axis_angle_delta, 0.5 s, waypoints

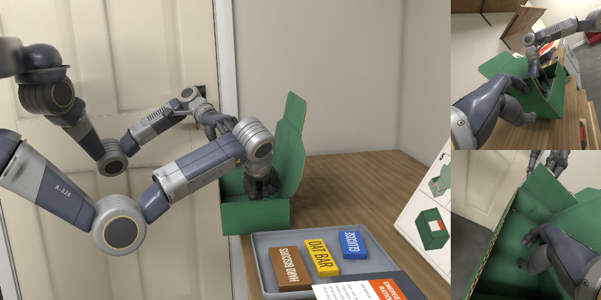R 565 68 838, 2 4 -100, 18 98 4, 29, tips 16 25 124, 24 69 125, 6 69 125, -10 40 66, -21 39 59. L 510 228 934, 26 -45 -85, -41 75 -52, 50, tips 15 -14 125, 23 -79 125, 6 -80 125, -10 -40 66, -21 -39 60. Base. Camera 472 -860 1247, 3 96 -27, 100 -5 -6

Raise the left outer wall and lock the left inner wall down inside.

right position: -0.2 0.0 -2.1; rotation: 0.76 0.61 0.24 0.9; gripper: 3.0; thumb: -0.2 -0.1 0.1; index: 0.1 0.0 0.0; middle: 0.0 0.0 0.0; ring: 0.0 0.0 0.0; little: 0.0 0.0 0.0
left position: 2.3 -3.6 -1.6; rotation: 0.60 0.24 -0.76 19.9; gripper: 5.1; thumb: 0.0 0.0 0.0; index: 0.0 -0.2 0.1; middle: 0.1 0.0 0.0; ring: 0.0 0.0 0.0; little: 0.0 -0.1 0.0
base: 0.0 0.0 0.0
